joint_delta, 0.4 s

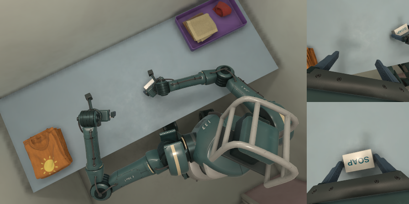R joints 64 -14 -86 77 46 -83 61, 400 205 825, 30 18 -94, 48 -87 -1, 93. L joints 120 106 -98 118 94 -103 -1, 299 479 1009, 16 -5 -99, -25 -97 1, 110. Torso joints 360. Base. Camera 153 272 2061, 13 -4 -99, -27 -96 0

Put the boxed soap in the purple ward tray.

R500500500500500500500495 B500500500
